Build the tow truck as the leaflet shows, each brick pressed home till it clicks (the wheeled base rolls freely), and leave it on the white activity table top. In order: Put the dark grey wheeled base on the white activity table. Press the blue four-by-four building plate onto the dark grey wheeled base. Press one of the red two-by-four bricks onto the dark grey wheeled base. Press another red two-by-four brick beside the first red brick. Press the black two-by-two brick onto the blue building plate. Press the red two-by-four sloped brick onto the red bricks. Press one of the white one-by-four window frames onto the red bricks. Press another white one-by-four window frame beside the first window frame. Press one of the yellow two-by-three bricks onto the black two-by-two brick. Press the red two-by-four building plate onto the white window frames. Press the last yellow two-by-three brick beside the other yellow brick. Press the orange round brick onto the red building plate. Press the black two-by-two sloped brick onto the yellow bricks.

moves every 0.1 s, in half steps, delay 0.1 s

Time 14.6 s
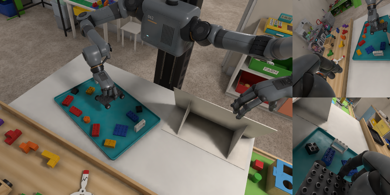C546 R469690428501600499564499423037t516510624i527583625m506545564r486543556e426645532 L594612347500600500600500503096t517513622i529394623m506393625r482393621e631605421

R424490562
R420492563
R420496563t505527496i498474496
R419502565502502501500
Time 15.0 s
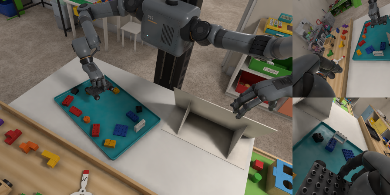C546 R453688441501600498563498423037t516510624i527583625m506545564r486543556e424639547 L594612347500600500600500503096t517513622i529394623m506393625r482393621e631605421

R419504565
R419504565e507458552
R419504565t504528495i498472494
R417504565
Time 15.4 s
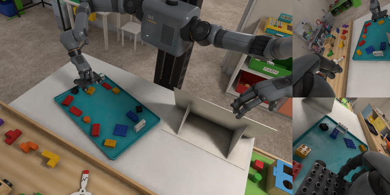C546 R435689455501600499563498422037t517510624i527583625m506545564r486543556e426631561 L594612347500600500600500503096t517513622i529394623m506393625r482393621e630605421

R419506565502502501500
R420508563i498473495
R425514561
R434526553t504526496i498475495
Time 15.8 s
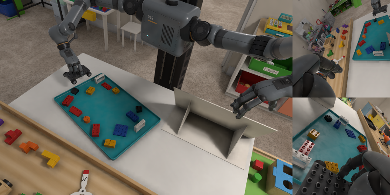C546 R417690470501600499562499421037t517510624i527583625m506545564r486543556e428625569 L594612347500600500600500503096t517513622i529394623m506393625r482393621e630605421

R454542534i498476496
R478556518t504525497
R491550508t504524497i498477496
R499532502499502502500
